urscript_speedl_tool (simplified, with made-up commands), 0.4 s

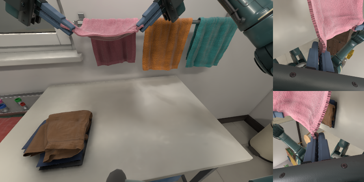R 16 36 364, -72 66 -22, 59 74 31, 3. L -185 40 336, 74 67 2, 67 -74 -9, 4. Base. Camera 1188, 0 60 80, 100 0 0

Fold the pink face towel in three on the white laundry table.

right: speedl(in_tool([0.001, -0.012, -0.010, 0.00, 0.00, 0.00]), a=5)
right: rq_move(254)
left: speedl(in_tool([0.001, 0.012, -0.010, 0.00, 0.00, 0.00]), a=5)
left: rq_move(242)
set_base([0.000, 0.000, 0.000])
